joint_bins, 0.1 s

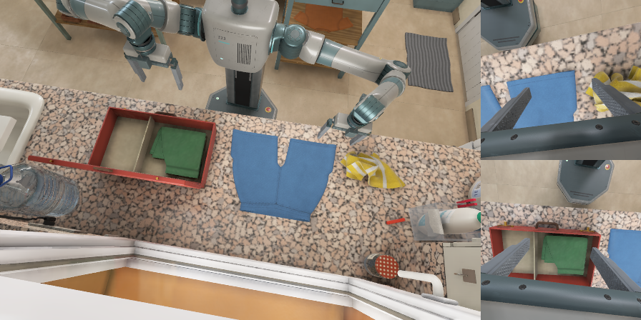R joints 135 38 -93 103 -49 104 -110, 459 -182 1219, 0 0 -100, 0 100 0, 128. L joints 78 84 -52 116 104 -112 36, 416 511 1004, -1 -6 -100, -4 100 -6, 128. Torso joints 603. Base. Camera 927 212 1987, -31 -7 -95, -24 97 1

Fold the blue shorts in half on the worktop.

128 128 128 129 128 128 128 255 135 128 120 127 127 129 127 255 129 128 128 128
